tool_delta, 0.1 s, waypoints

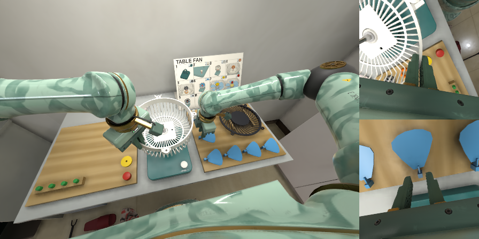R 111 510 308, 0 100 0, 21 0 -98, 26. L -128 357 173, 1 100 0, -55 1 -84, 4. Base. Camera 1366, 0 79 61, 100 0 0

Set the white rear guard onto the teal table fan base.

R500500500 L500499504501500501496 B499500499
